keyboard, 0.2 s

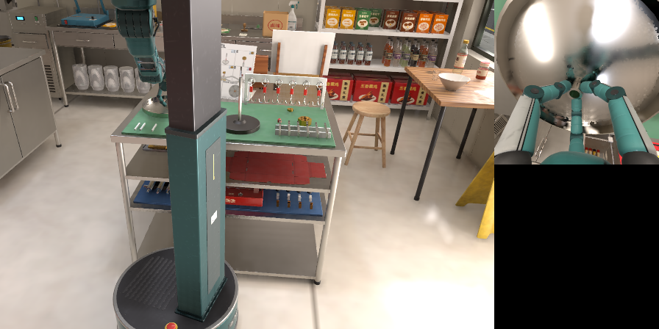R -362 724 1873, -9 98 19, -56 11 -82, 20, tips 0 -19 153, 13 8 152, -18 10 152. Base. Camera 1558, 2 49 87, 100 -4 0

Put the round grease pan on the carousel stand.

> r10 x15
